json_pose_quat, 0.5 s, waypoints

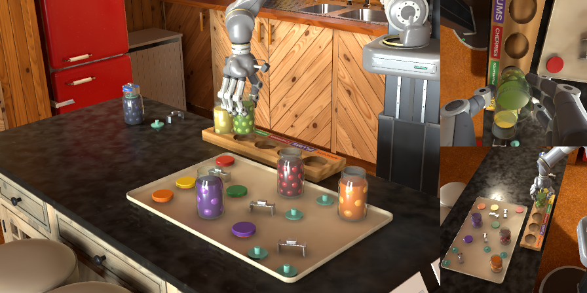R 348 -407 144, 0 1 -100, 99 -12 0, 67, tips 0 -47 175, 30 30 177, 0 43 178, -30 33 177. Base. Camera 1979 683 816, -75 -55 -38, -57 82 -5
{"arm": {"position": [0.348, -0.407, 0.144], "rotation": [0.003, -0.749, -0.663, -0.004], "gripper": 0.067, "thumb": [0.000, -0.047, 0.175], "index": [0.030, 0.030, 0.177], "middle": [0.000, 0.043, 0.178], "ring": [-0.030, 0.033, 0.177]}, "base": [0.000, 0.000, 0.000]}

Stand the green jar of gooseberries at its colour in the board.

{"arm": {"position": [0.344, -0.411, 0.141], "rotation": [0.002, -0.749, -0.663, -0.001], "gripper": 0.052, "thumb": [0.000, -0.009, 0.164], "index": [0.030, 0.015, 0.173], "middle": [0.000, 0.012, 0.171], "ring": [-0.030, 0.014, 0.172]}}
